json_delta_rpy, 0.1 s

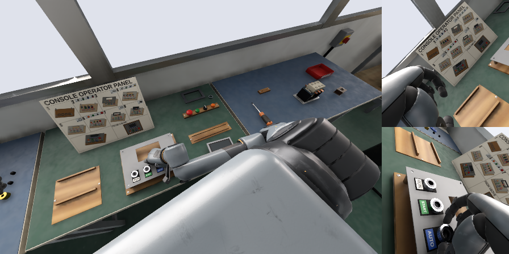R 367 -21 57, 2 -1 -100, 80 60 0, 19, tips 17 22 107, 26 71 109, 6 44 74, -13 40 65. L 419 393 291, 0 0 -100, -91 42 0, 19, tips 18 -21 108, 26 -70 109, 6 -44 75, -13 -40 67. Base. Head -33 57. Camera 108 -38 715, 45 -29 -84, -54 -84 0

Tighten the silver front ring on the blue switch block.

{"right": {"position": {"x": 0.0, "y": 0.7, "z": 0.3}, "rotation": {"roll": 0.1, "pitch": 0.2, "yaw": 10.9}}}
